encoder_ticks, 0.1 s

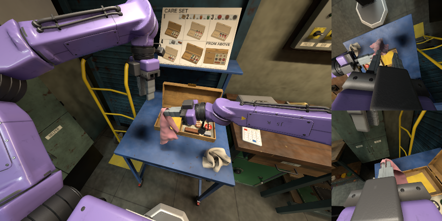R joints 130 29 55 112 39 -22 -95, 451 106 1085, 7 94 -33, 100 -8 0, 2. L joints 150 35 55 90 9 -129 -119, 433 182 1174, -15 -1 -99, 49 87 -8, 35. Torso joints 692. Base. Camera 129 22 1412, 70 20 -69, 27 -96 0
3531,2383,2677,3321,2487,1803,968,2,3759,2448,2678,3076,2146,577,693,35,692,0,0,2048

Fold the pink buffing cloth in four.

3641,2327,2605,3303,2479,1730,1082,1,3772,2469,2627,3065,2206,559,748,35,692,0,0,2048
